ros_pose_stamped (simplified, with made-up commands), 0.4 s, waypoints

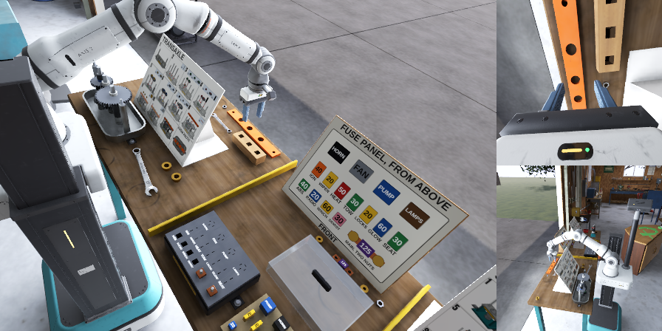R -19 -680 84, 0 1 -100, -8 100 1, 55. Base. Camera -777 -122 774, 56 -43 -71, -49 -86 13
pose: {position: {x: -0.0187, y: -0.6804, z: 0.0840}, orientation: {x: 0.039, y: -0.999, z: -0.004, w: 0.001}}
gripper: {position: 0.0548}
base: {forward: 0.0000, left: 0.0000, turn_left: 0.000}

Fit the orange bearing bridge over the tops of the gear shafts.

pose: {position: {x: -0.0220, y: -0.6914, z: 0.0120}, orientation: {x: 0.048, y: -0.999, z: -0.002, w: -0.002}}
base: {forward: -0.0001, left: 0.0000, turn_left: 0.000}
